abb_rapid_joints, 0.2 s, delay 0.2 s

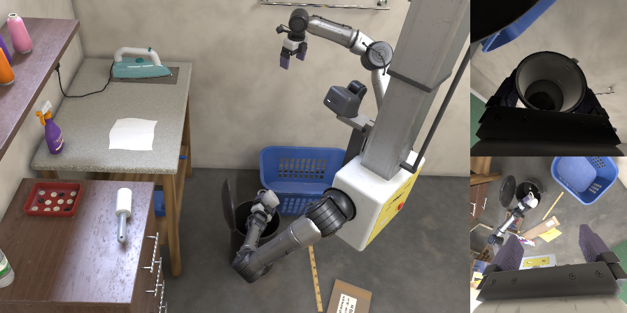R joints 143 19 -127 63 139 -102 32, 549 -185 1114, 0 0 -100, 0 -100 0, 94. L joints 27 29 -74 85 11 14 -18, 447 -5 457, 42 -89 -15, 70 22 67, 81. Torso joints 63. Base. Camera -326 1093 1996, 49 -54 -68, -71 -70 5
T_ROB_R: MoveAbsJ [143.1,19.4,-127.4,63.3,139.3,-101.6,32.1], vmax, fine, tool0;
T_ROB_R: g_MoveTo 94.0;
T_ROB_L: MoveAbsJ [27.4,29.3,-74.3,85.4,10.7,13.7,-18.5], vmax, fine, tool0;
T_ROB_L: g_MoveTo 81.4;
Set_torso [62.7];
Set_base [0.0,0.0,0.0];

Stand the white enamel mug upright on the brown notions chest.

T_ROB_R: MoveAbsJ [143.1,19.3,-127.4,63.3,139.3,-101.6,32.1], vmax, fine, tool0;
T_ROB_L: MoveAbsJ [21.8,26.8,-68.0,80.4,14.5,22.4,-17.2], vmax, fine, tool0;
T_ROB_L: g_MoveTo 71.7;
Set_base [0.1,0.1,0.0];
